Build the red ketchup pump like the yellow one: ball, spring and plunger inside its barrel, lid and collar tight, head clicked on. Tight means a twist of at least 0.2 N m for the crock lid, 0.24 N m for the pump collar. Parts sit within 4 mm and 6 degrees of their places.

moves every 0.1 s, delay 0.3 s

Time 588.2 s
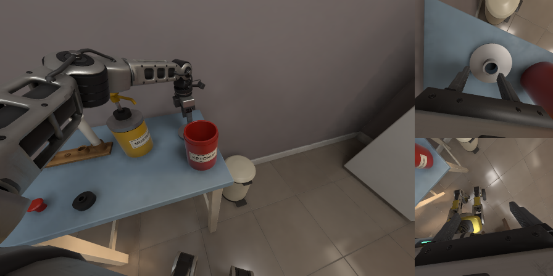C544 R565521264500600500599500486110e622498234 L480597376500600501539501408062e441527318

L500502500
hold
hold
hold
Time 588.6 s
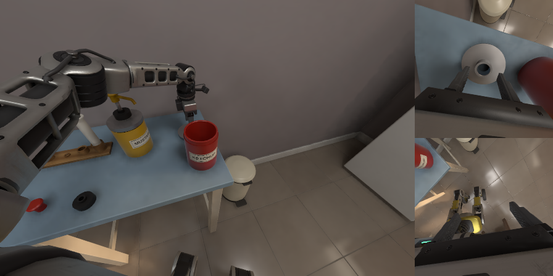C544 R565521264500600500599500486110e622498234 L482599373500600500533500406062e440527317

hold
L500507500
L500513500
L500517500
L500517500
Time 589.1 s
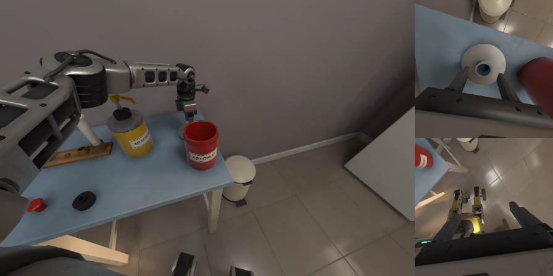C544 R565521264500600500599500486110e622498234 L482599373500600500533500406062e440528317

L500512500
L500505500
L500501500
hold
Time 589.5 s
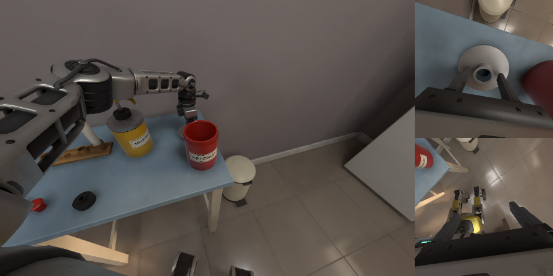C544 R565521264500600500599500486110e622498234 L482606373500600500533500406062e441531318

hold
hold
hold
L499500500500500500466
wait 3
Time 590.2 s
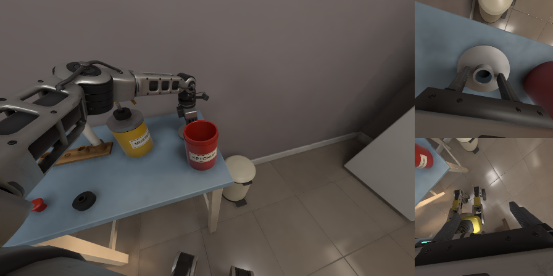C544 R565521264500600500599500486110e622498234 L482607373500600500533500406062e441532318

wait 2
L500487500500501500500
L500473500500502500500
L501458498500504500500e495474498
L502449495500506500500
